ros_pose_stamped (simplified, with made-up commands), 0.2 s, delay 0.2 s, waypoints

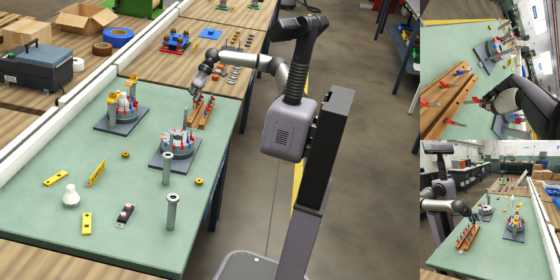R 512 -241 105, 26 2 -97, -6 100 1, 0, tips 12 31 105, 14 44 106, 6 37 61, -9 34 54. Base. Camera -157 1504 1000, 27 -82 -51, -92 -37 11
pose: {position: {x: 0.5116, y: -0.2410, z: 0.1051}, orientation: {x: -0.027, y: 0.991, z: 0.006, w: 0.130}}
gripper: {position: 0.0000}
thumb: {thumb_x: 0.0124, thumb_y: 0.0312, thumb_z: 0.1048}
index: {index_x: 0.0139, index_y: 0.0435, index_z: 0.1055}
middle: {middle_x: 0.0056, middle_y: 0.0368, middle_z: 0.0611}
ring: {ring_x: -0.0087, ring_y: 0.0339, ring_z: 0.0542}
base: {forward: 0.0000, left: 0.0000, turn_left: 0.000}

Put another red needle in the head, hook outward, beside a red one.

pose: {position: {x: 0.5281, y: -0.1481, z: 0.1251}, orientation: {x: 0.150, y: 0.980, z: -0.008, w: 0.131}}
thumb: {thumb_x: 0.0127, thumb_y: 0.0355, thumb_z: 0.1048}
index: {index_x: 0.0143, index_y: 0.0436, index_z: 0.1056}
middle: {middle_x: 0.0055, middle_y: 0.0367, middle_z: 0.0615}
ring: {ring_x: -0.0087, ring_y: 0.0339, ring_z: 0.0546}
base: {forward: -0.0002, left: 0.0003, turn_left: 0.000}
